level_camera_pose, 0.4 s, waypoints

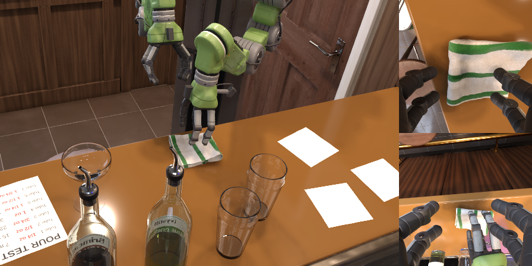R -11 697 1092, 15 91 -40, 93 0 36, 66, tips 18 -41 147, 18 41 147, -18 41 147, -18 -41 147. L 69 778 965, -9 99 -13, 30 -10 -95, 71, tips 18 43 147, 18 -43 146, -18 -43 147, -18 43 147. Camera 1894, 7 63 77, 99 -11 0
R497674523515591460593500536066t500500500i500500500m500500500r500500500 L517695491491599487530490405071t500500500i500500500m500500500r500500500

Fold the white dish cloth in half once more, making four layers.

R497674523515591461593500536065 L518687491487599496530500404070t500501500
